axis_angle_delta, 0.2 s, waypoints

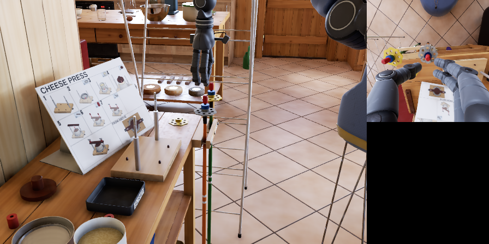R 377 -579 228, 0 0 -100, 74 67 0, 28, tips 0 -26 175, 15 24 177, -15 24 177. Base. Camera 1031 536 630, -42 -81 -40, -89 46 -1

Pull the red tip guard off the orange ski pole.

position: -0.2 -0.4 -2.3; rotation: 0.05 0.03 -1.00 2.0; gripper: 3.5; thumb: 0.0 -0.4 0.2; index: 0.0 0.4 0.1; middle: 0.0 0.4 0.1
base: 0.0 0.0 0.0
